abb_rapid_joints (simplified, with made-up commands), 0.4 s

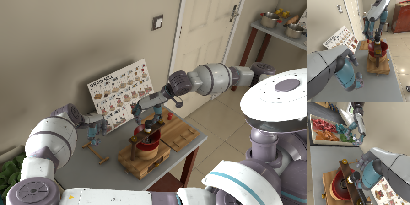R joints 92 54 -75 126 62 -62 31, 609 -82 1034, 3 2 -100, 74 68 3, 45, tips 13 25 153, 34 90 155, 9 90 155. L joints 116 51 -108 98 124 -46 -26, 677 130 1005, -27 -14 -95, -47 88 0, 14, tips 24 -34 133, 26 -83 135, 9 -54 93. Torso joints 495. Base. Camera -22 676 1992, 47 -59 -65, -72 -69 11
T_ROB_R: MoveAbsJ [92.4,54.2,-75.4,125.9,61.5,-61.8,31.2], v10, fine, tool0;
T_ROB_R: g_MoveTo 44.5;
T_ROB_R: Set_thumb [13.3,25.4,152.5];
T_ROB_R: Set_index [33.6,90.3,154.6];
T_ROB_R: Set_middle [9.4,90.2,154.5];
T_ROB_L: MoveAbsJ [115.8,50.7,-108.1,98.1,124.2,-46.3,-26.3], v10, fine, tool0;
T_ROB_L: g_MoveTo 14.2;
T_ROB_L: Set_thumb [23.9,-33.8,133.2];
T_ROB_L: Set_index [25.7,-82.8,135.1];
T_ROB_L: Set_middle [8.8,-53.9,92.6];
Set_torso [495.4];
Set_base [0.0,0.0,0.0];

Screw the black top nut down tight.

T_ROB_R: MoveAbsJ [92.3,54.1,-75.4,126.5,61.2,-62.3,31.8], v20, fine, tool0;
T_ROB_R: g_MoveTo 45.3;
T_ROB_R: Set_thumb [21.8,24.3,153.0];
T_ROB_R: Set_middle [9.5,90.1,154.5];
T_ROB_L: MoveAbsJ [115.8,50.8,-108.2,98.2,124.2,-46.3,-26.3], v10, fine, tool0;
T_ROB_L: g_MoveTo 14.4;
T_ROB_L: Set_thumb [23.8,-33.7,133.2];
T_ROB_L: Set_index [25.4,-83.1,135.0];
T_ROB_L: Set_middle [8.8,-54.0,92.7];
Set_base [-0.1,0.2,0.0];
